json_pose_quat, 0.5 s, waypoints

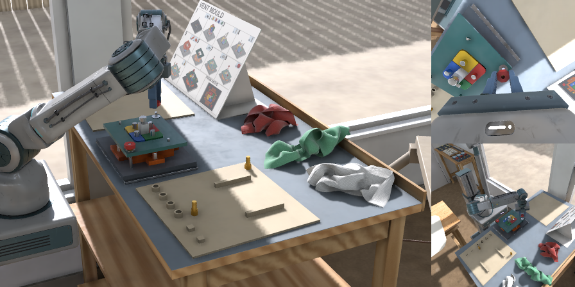R 473 132 967, 0 0 -100, 62 78 0, 26. Base. Camera -125 -1539 1674, 38 82 -43, 91 -43 0
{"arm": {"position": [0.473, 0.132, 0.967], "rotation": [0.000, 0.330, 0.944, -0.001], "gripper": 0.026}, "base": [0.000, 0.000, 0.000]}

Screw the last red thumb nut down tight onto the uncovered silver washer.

{"arm": {"position": [0.474, 0.132, 0.946], "rotation": [0.000, 0.330, 0.944, 0.000], "gripper": 0.000}}
